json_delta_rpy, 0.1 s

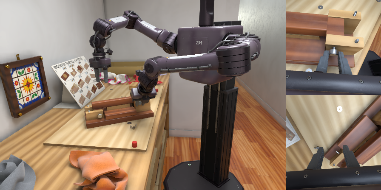R 495 -334 1008, 0 0 -100, -48 88 0, 44. L 402 -107 914, -20 -63 -75, -96 30 0, 21. Base. Camera 922 683 1279, -53 -78 -32, -82 58 -4

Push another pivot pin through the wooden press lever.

{"left": {"position": {"x": -0.4, "y": -0.7, "z": 0.0}, "grip": 0.00}}
